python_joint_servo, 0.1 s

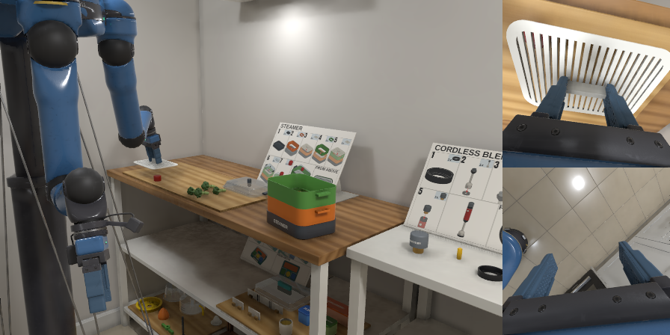R joints 57 -7 118 0 -92 105, 287 -535 85, 19 -29 -94, 27 -90 33, 94. L joints 98 24 82 9 -98 -51, 42 740 88, 14 15 -98, -70 71 1, 55. Torso joints 790. Base. Camera 629 -1308 530, -6 97 -22, 100 7 0
right.servo_j([0.998, -0.114, 2.067, 0.006, -1.599, 1.835])
right.gripper.move(0.094)
left.servo_j([1.711, 0.411, 1.435, 0.164, -1.708, -0.899])
left.gripper.move(0.055)
torso.move(0.790)
base.move(0.000, 0.000, 0.000)

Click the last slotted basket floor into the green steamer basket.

right.servo_j([0.999, -0.115, 2.068, 0.007, -1.600, 1.834])
left.servo_j([1.642, 0.313, 1.611, 0.161, -1.788, -0.832])
left.gripper.move(0.046)
